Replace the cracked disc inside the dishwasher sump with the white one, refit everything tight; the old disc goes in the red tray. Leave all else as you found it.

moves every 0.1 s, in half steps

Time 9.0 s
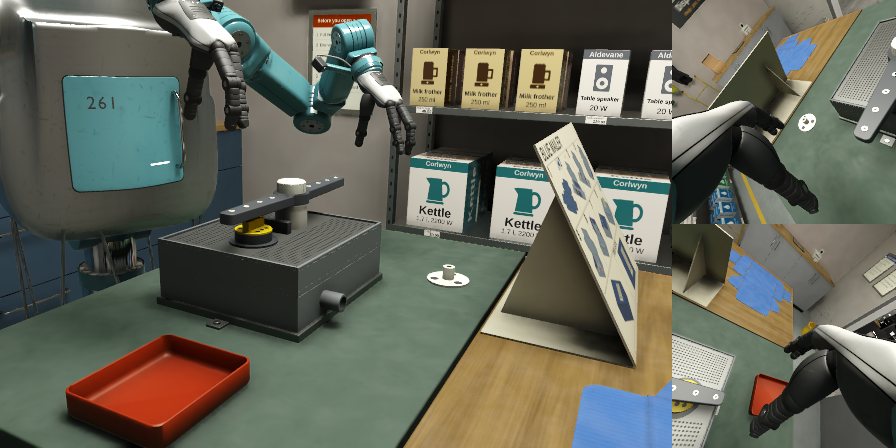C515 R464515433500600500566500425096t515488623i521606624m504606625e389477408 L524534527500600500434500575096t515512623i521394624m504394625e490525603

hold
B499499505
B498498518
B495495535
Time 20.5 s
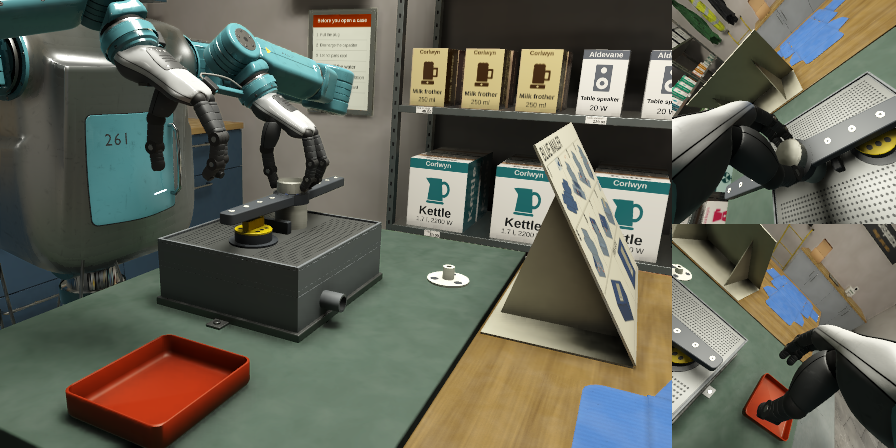C515 R457529424500600500588500453071t515504624i523590626m506590625e381496388 L485544478500600500403500526037t516480624i524428626m506427625e498510545

L500496503500452500500t501497500i500502500m500502500e494416469
Lt501501500i500499500m500499500
Lt501501500i500499500
L500498500500516500500t501501500i499498500m500499500e504476513
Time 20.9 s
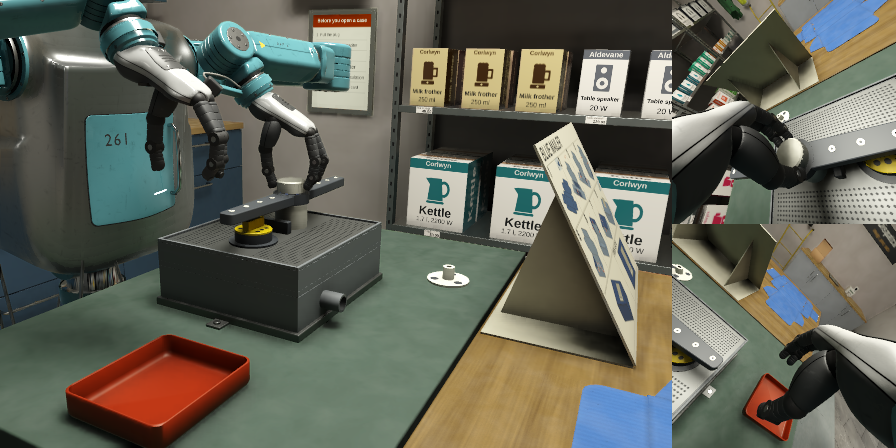C515 R457529424500600500588500453071t515504624i523590626m506590625e381496388 L485544478500600500400500506042t517482625i525426626m506425626e498500541

L501498499501558501500t500502500i499498500m500498500e515450552
L500498500501596501500t499507499i499492499m500493499
L500498503499614501500t499509499i500491499m500491499
L499502501499616501500m500494500
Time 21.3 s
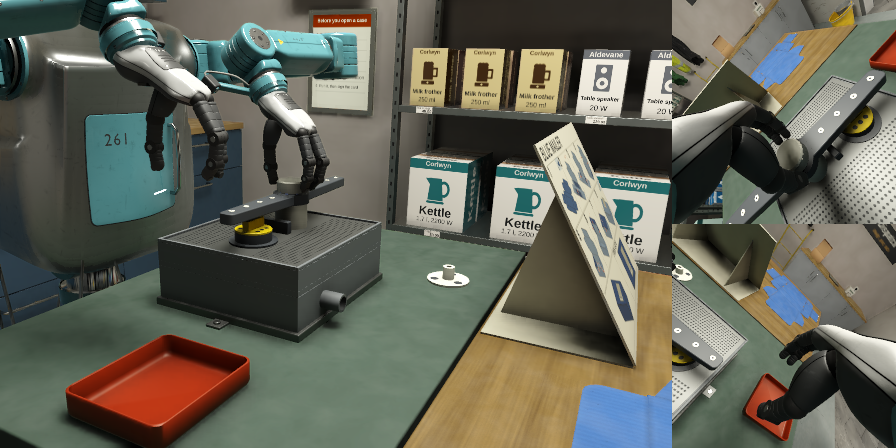C515 R457529424500600500588500453071t515504624i523590626m506590625e381496388 L485543478500600500425500566057t516489624i524418625m506417625e502494556

L500500500500616500500t499503500i500497500
L501498493500600500500t499500500
L507492479497558500500
L510492470
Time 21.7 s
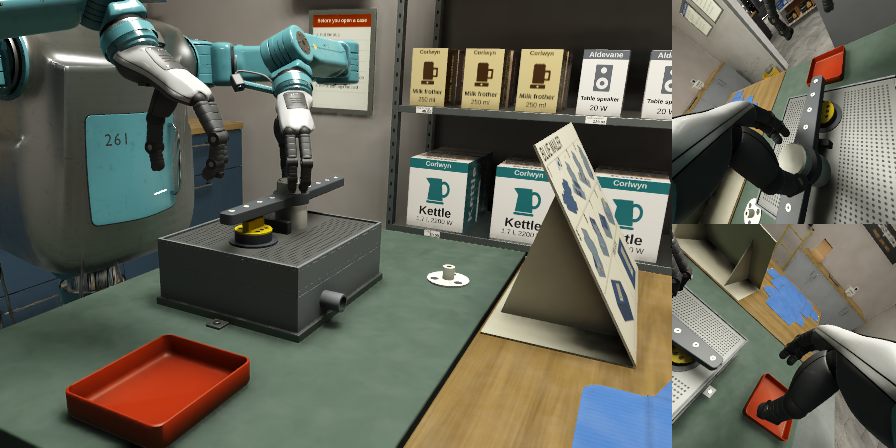C515 R457529424500600500588500453071t515504624i523590626m506590625e381496388 L486543476500600500471500596061t515492624i524416625m506416626e503497569

L506496480
Lt500496501
Lt500492501
Lt500491501
L501500496t500490500
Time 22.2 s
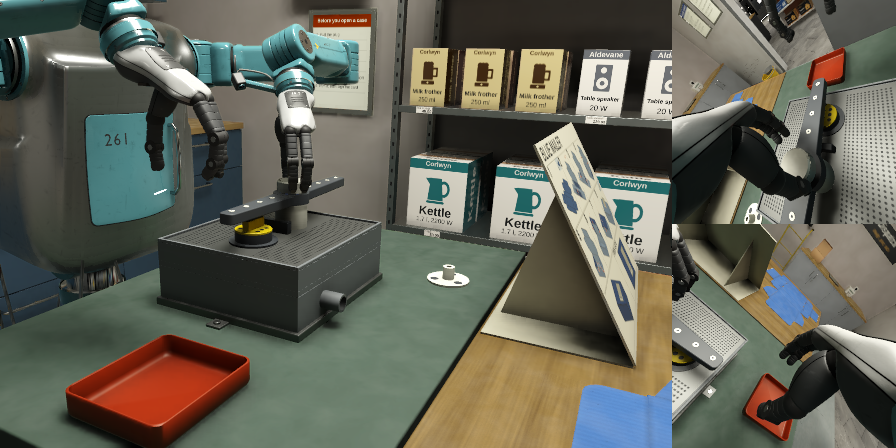C515 R457529424500600500588500453071t515504624i523590626m506590625e381496388 L486542474500600500472500596065t515496624i524416625m506416626e503497567

L493500490t500488500
L485500482t500487500
L483498472t501486500
L489498466t502484500
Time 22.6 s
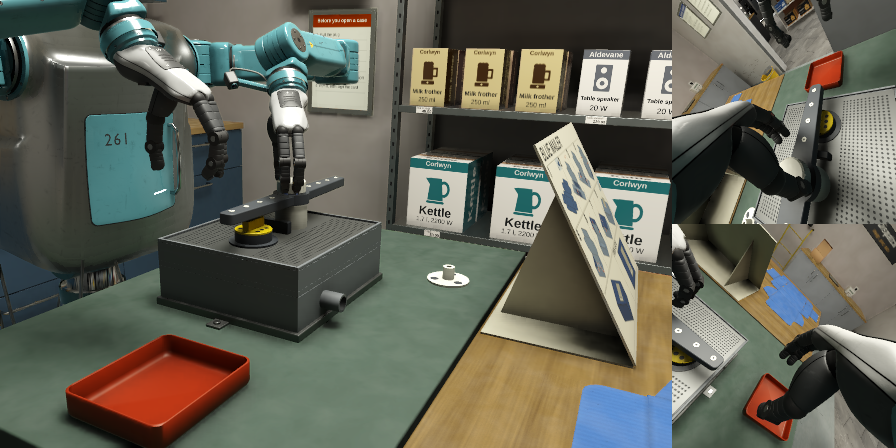C515 R457529425500600500588500453071t515504624i523590626m506590625e381496388 L483542471500600500472500596066t516497624i524416625m506416626e503497564

L502500465t500483500
L514502466t498483499e497496475
L526504472t496486499e497496480
L533504482t493491499
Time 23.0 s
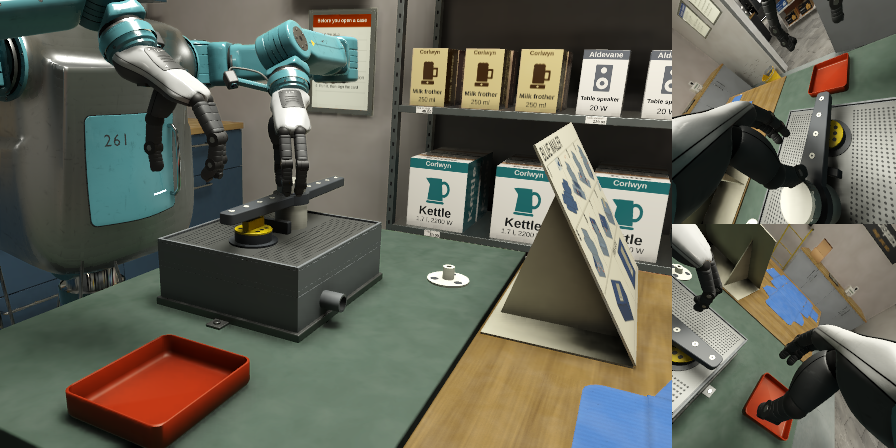C515 R457529424500600500588500453071t515504624i523590626m506590625e381496388 L486542465500600500471500596048t518479624i524416625m506416626e502496558

L534502495t493499500
L531500506t497505500
L527498516t500510501
L523500523t501512501
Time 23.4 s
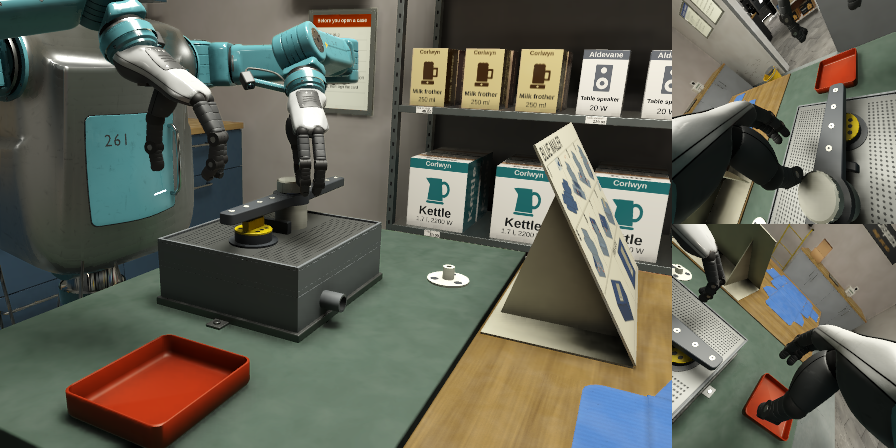C515 R457529424500600500588500453071t515504624i523590626m506590625e381496388 L492541466500600500471500596048t515479624i524416625m506416626e502497560

L513502530t501513501
L501504535t500516500
L486504534t502517500
L474504528t505517500
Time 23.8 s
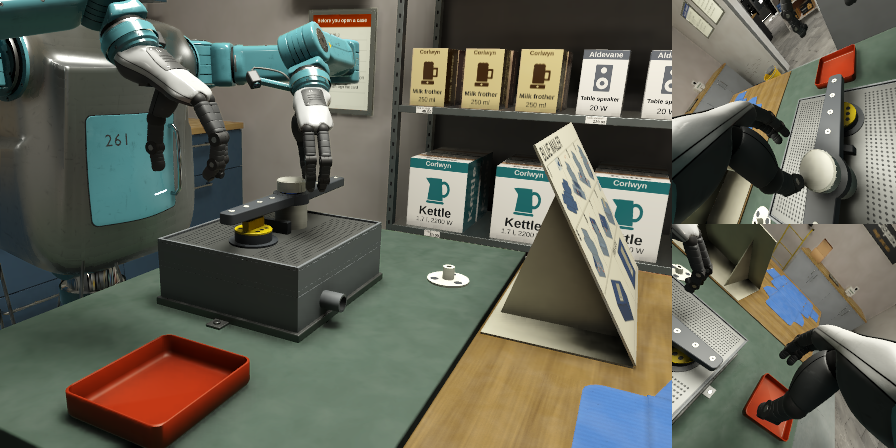C515 R457529424500600500588500453071t515504624i523590626m506590625e381496388 L492541472501600500472500596059t510490624i524416625m506416626e503497566

L467502518t507512500
L465502510t508507500
L475502503t506500501
Lt503497501
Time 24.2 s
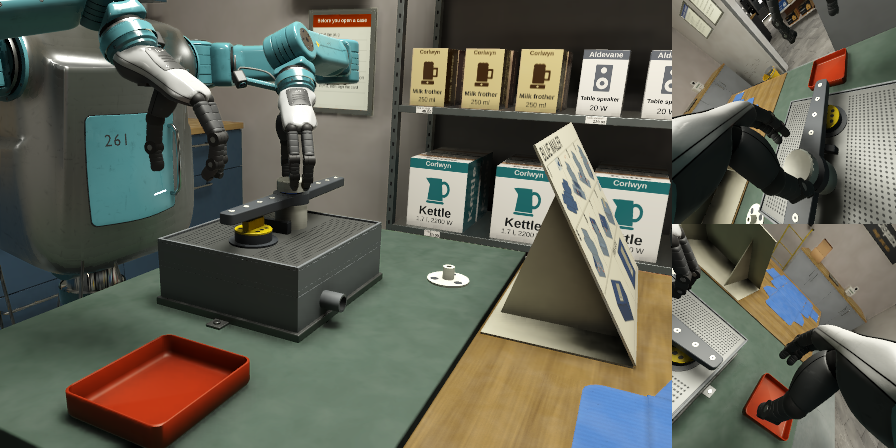C515 R457529424500600500588500453071t515504624i523590626m506590625e381496388 L487541474500600500471500596068t518500624i524416625m506416626e503497567

Lt499493501
Lt498491500
Lt497490500
Lt497490500
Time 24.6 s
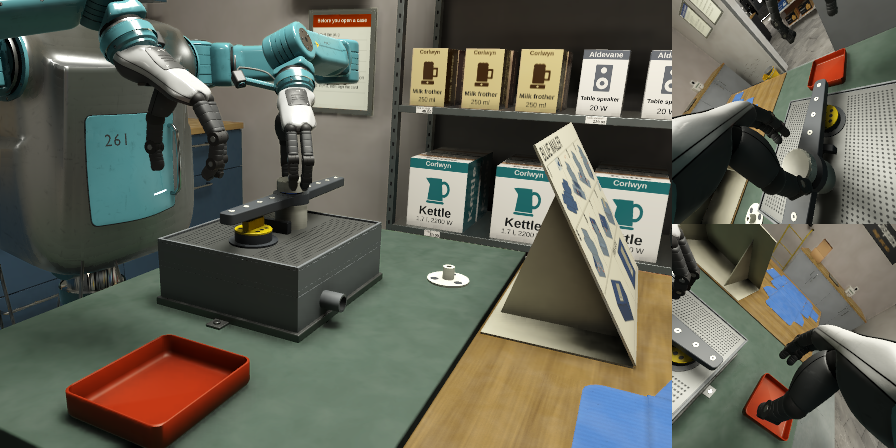C515 R457529424500600500588500453071t515504624i523590626m506590625e381496388 L486541474500600500471500596065t516496624i524416625m506416626e503497567

L497500494t498489500
L489502486t498489500
L483502477t499488500
L486502469t501486500
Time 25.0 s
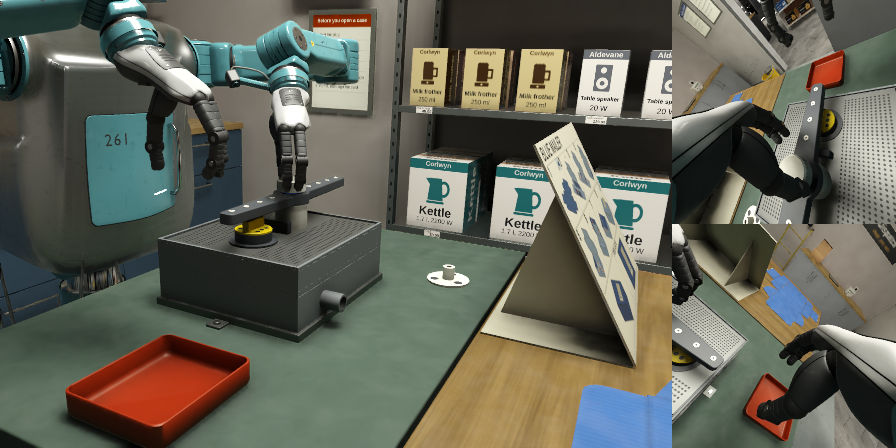C515 R457529425500600500588500453071t515504624i523590626m506590625e381496388 L484541472500600501471499596066t514497624i524416625m506416626e503497564

L496502465t502484500e497494472
L507504465t500483499
L520504469t498483499
L531504478t494486499
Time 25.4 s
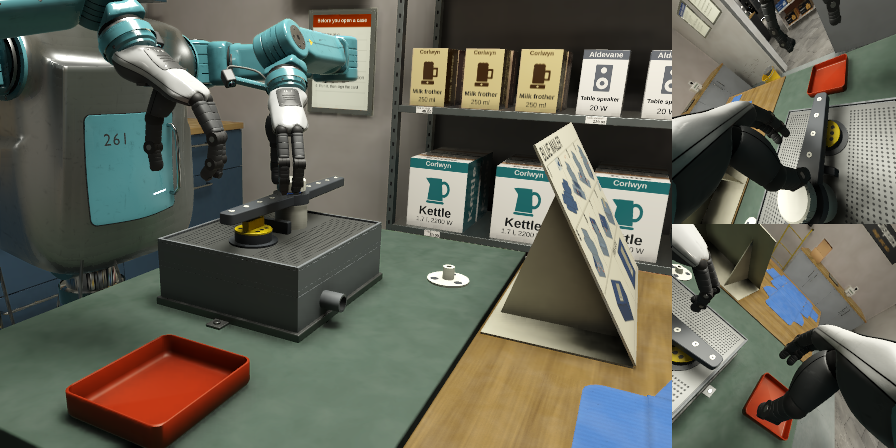C515 R457529424500600500588500453071t515504624i523590626m506590625e381496388 L484541465500600500471499596051t521482624i524416625m506416626e502496558

L535502487t492493499
L534502500t493500500
L528500509t497506501
L524498519t500510501
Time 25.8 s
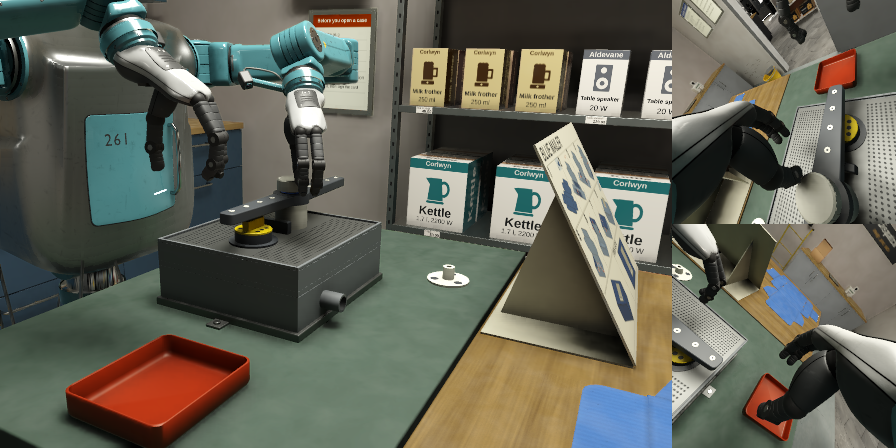C515 R457529424500600500588500453071t515504624i523590626m506590625e381496388 L491541465500600500471500596048t513479623i524416625m506416626e502497559

L515500527t501512501
L506502531t501514501
L494504534t502516501
L480504531t504518501
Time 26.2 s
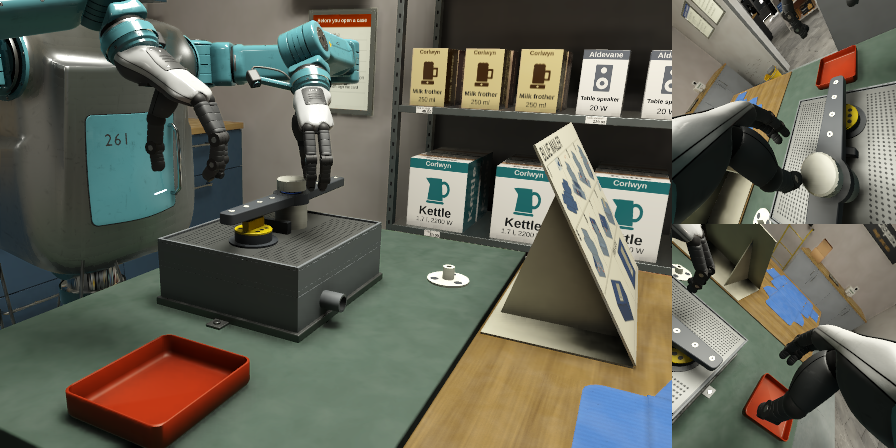C515 R457529424500600500588500453071t515504624i523590626m506590625e381496388 L493541471501600500471501596055t510486624i524416625m506416626e503497565

L472504522t506515500
L466504511t508511500
L469504506t509505500
Lt507500500
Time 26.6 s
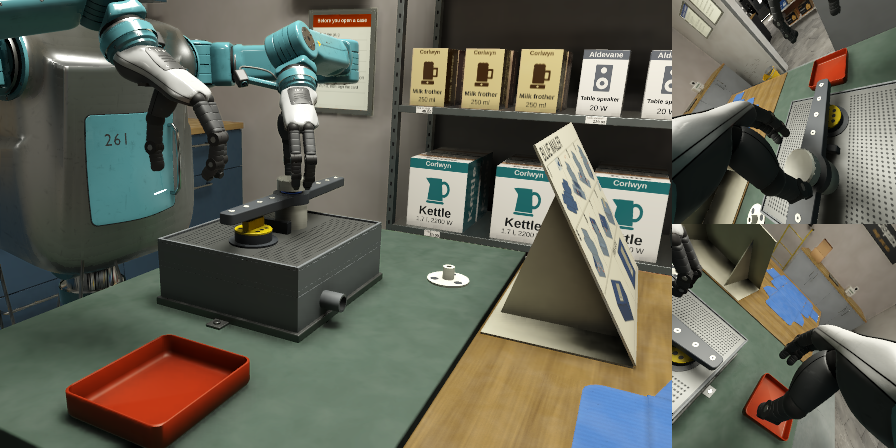C515 R457529424500600500588500453071t515504624i523590626m506590625e381496388 L487541474500600500471500596069t516500624i524416625m506416626e503497567

L494502500t505497500
Lt502495501
L499500499t501493501
Lt500492501
L492500491t499491500
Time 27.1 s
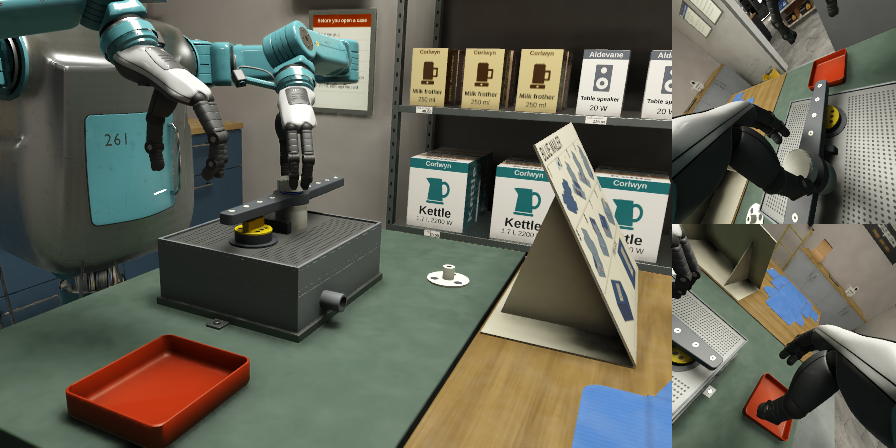C515 R457529424500600500588500453071t515504624i523590626m506590625e381496388 L486541474500600500471500596066t518498624i524416625m506416626e503497567

L483502483t499490500
L482502473t499489500e499492473
L489502466t500487500
L502500465t499485500
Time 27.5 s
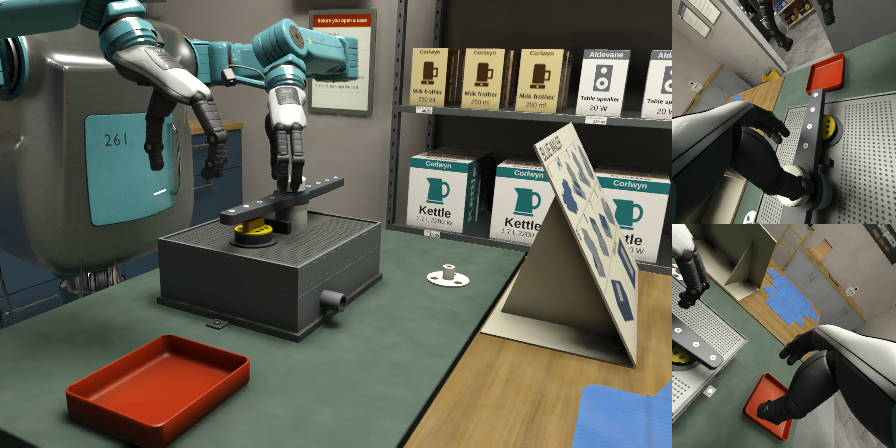C515 R457529424500600500588500453071t515504624i523590626m506590625e381496388 L483541469500600500471499596065t519496624i524416625m506416626e503496562

L516502468t498484500
L527502476t495486500
L535502485t492490500
L538502499t490496500
